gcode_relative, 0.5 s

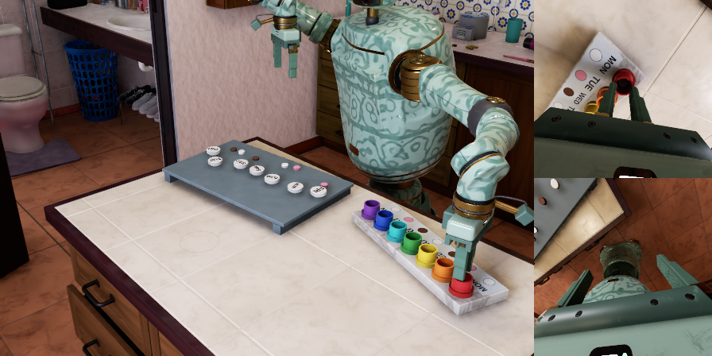R 355 -96 224, 0 0 -100, 0 -100 0, 110. L 342 766 74, 0 0 -100, 84 55 0, 24. Base. Camera 974 1478 701, -30 -84 -44, -94 34 -1

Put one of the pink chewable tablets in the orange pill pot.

T2 G91 G1 X13.4 Y-93.9 Z18.4 A-0.1 B0.0 C-2.0 S34.5
